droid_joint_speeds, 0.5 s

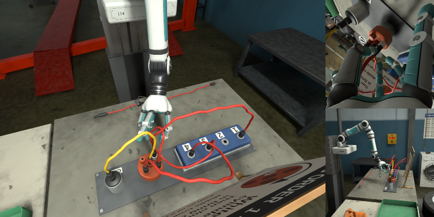R joints -1 54 115 32 -37 -98, 651 -70 150, 65 -31 -69, 43 91 0, 34, tips 0 -24 146, 107 -35 134, 14 19 146, -16 21 147, -116 -38 126. Torso joints 894. Base. Camera 930 -163 637, -61 26 -75, 36 93 2

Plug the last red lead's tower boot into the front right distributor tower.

[-0.02, -0.33, 0.37, 0.05, 0.26, -0.02, 0.80, 0.000, 0.000, 0.000, 0.005, 0.000, -0.004, 0.000, 0.000, 0.000, 0.002, 0.000, -0.001, 0.002, 0.000, 0.002, 0.000, 0.000, 0.000, 0.000]
